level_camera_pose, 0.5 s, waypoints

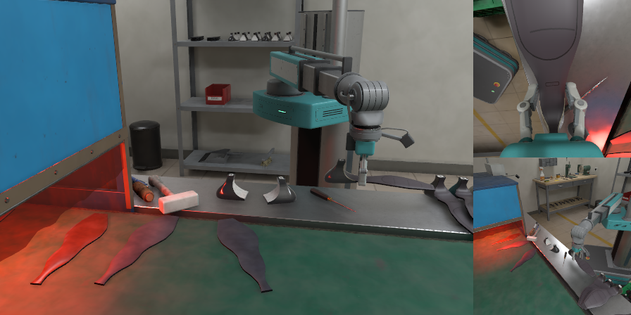R 295 358 909, 1 100 0, -27 0 -96, 36. Camera 407, 0 32 95, 100 1 0
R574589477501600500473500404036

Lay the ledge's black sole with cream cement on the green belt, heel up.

R573587475501600500473500404034
